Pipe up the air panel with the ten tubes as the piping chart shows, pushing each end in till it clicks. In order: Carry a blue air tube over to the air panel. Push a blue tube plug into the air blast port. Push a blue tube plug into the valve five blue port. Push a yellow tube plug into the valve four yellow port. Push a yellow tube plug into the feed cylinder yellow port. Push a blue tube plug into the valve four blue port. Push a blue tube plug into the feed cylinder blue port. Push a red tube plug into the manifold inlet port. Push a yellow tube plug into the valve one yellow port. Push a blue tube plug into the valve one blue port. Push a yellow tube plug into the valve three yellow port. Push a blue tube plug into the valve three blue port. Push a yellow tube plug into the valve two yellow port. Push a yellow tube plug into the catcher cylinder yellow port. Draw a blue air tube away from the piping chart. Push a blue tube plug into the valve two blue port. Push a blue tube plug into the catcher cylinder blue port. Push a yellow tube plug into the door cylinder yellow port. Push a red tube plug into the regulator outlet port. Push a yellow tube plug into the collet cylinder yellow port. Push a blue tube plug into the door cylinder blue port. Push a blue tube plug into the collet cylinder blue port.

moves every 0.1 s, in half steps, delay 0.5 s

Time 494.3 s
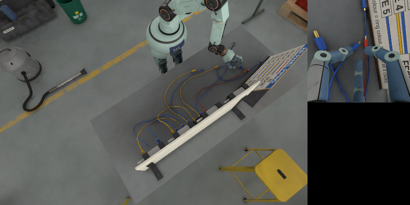C568 R628801438577559475501460408028t500478646i519511647m480511647e566679463

R500520500t500509501i490494500m509494500
R500518500t500507502m507493501
R501516497t500498501i496497498m501496499
R501516497t500498499i495497495m503492495
Rt500500498i494496494m506490493
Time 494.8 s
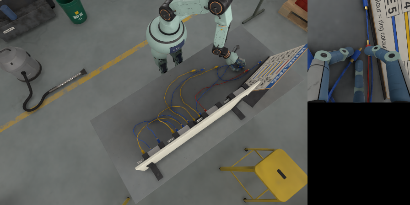C568 R636807436576559473498460408025t500481645i519511647m483512646e572686462

R499512498
R497510499t500502501i494497498m507490496
R497508499t500502500
hold
R499506498
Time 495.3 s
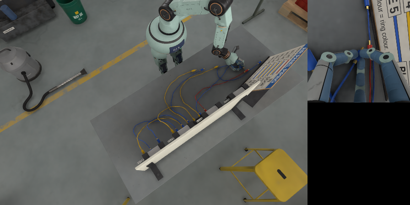C568 R636809436577558473498460408008t500490643i509505644m490512645e572688462

hold
hold
hold
R499502498
R498496501
R498488501
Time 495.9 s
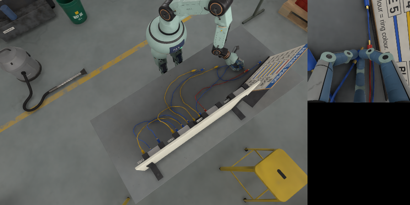C568 R636808436577558473498460408007t500489643i508504644m490511646e572687462

R498480501i499500499m505494496
R496466501t500503498i503502501m503495497
R494456502
R494452502i503501501m503495498
R494458502t500501500i501501501m500497499
R498474501
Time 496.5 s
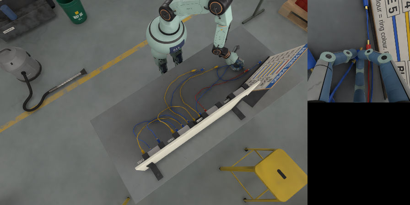C568 R636807436576559473498460408005t500487644i505503643m490509645e572686462

hold
Rm502497499
hold
R500496500499500498500
R501478504497498491500
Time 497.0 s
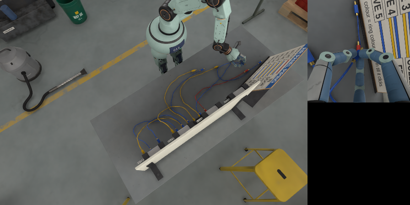C568 R634796437576559473498460408009t500487645i509504644m489509645e566677466

R503456508494494483500
R504434511491492475500
R507420513491490469500t500503499m503498499
R509412514490488465500t500504499i498499499m504497499
R511406513491488463500t500505498i497498498m505497498
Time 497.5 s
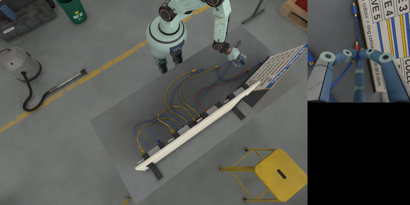C568 R634794437577558473498460409009t500486645i509505644m489509646e565676466

R510400511491488463500t500505498i496498498m506496497
R512396509493488462500t500506497i496498498m506495496
R513396506494490464500t500507497i496498498m507494496
R515396505494490466500i497498499
R517394507495490468500t500507497m507493496
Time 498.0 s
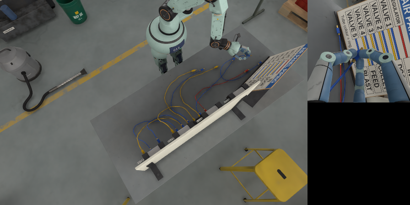C568 R636774440591534476494453412008t500487645i508504644m489510646e560670468

R519396506496490470500
R523396505496490472500t500507496
R523394505497490473500
R523394505498490475500t500504498i501500500m504495498
R525394504498492477500
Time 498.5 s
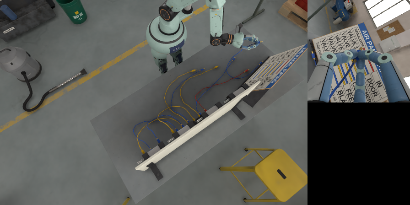C568 R640745442599502484487450414005t500489645i505503643m491511646e554663470

R524398502500494481500
R524394502498494484500i501499500m504494497
R520394503499494485500
R518392504499494485500
R516392503500496487500t500502499i502500501m502495498
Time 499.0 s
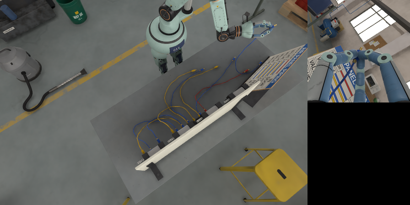C568 R646715444597478493483451414005t500489644i505503643m490511646e548657476

R515394501499498490500t500501500i503501502m501496499
R513394502499498492500i501502501
R511392500500498494500
R509394501500498494500
R507402502t500503498i499500499
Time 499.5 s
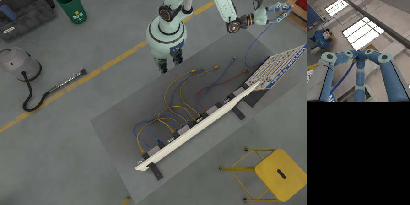C568 R652686445593464499481453414006t500489645i506503643m491511646e541652482

R506420500501500496500t500502499
R502442499t500503499i499499500m502496499
R502470499
R500490500
R500498500
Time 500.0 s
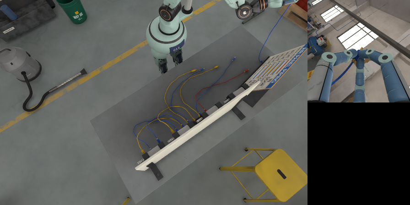C568 R655657445591458501480454413008t500487646i508505644m490510646e534647488

hold
hold
hold
hold
hold
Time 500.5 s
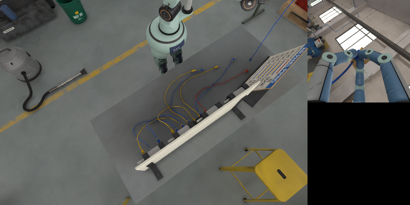C568 R655646446590456501479455413007t500488646i507504644m489510647e531646491

hold
R478494497
R454488495
R427480492501498502500
R411478489
